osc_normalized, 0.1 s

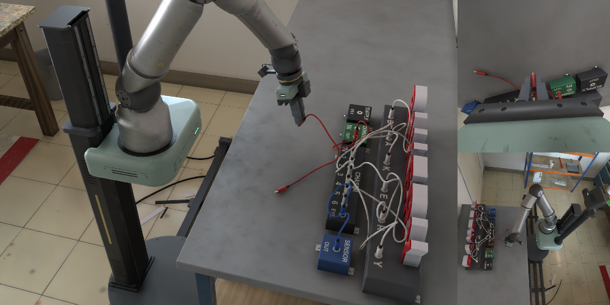R 438 172 934, 27 -6 -96, 26 96 2, 10. Base. Camera 589 -947 1764, -24 72 -65, 96 28 -4

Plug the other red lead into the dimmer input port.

[0.074, 0.098, 0.010, -0.032, -0.106, -0.020, 0.99, 0.000, 0.000, 0.000]
